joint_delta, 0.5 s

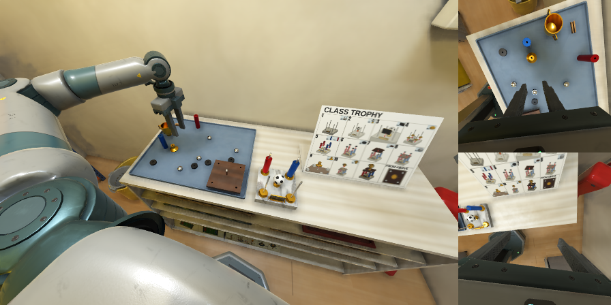R joints 118 59 -93 105 -70 106 -131, 527 -371 356, 0 0 -100, 0 -100 0, 128. L joints 88 79 -83 116 -88 94 -47, 478 476 161, 0 -1 -100, 99 11 0, 42. Torso joints 679. Head 28 49. Camera 123 37 602, 58 31 -75, 47 -88 0

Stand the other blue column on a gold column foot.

R500499500499500500500500 L458582501400480465318500
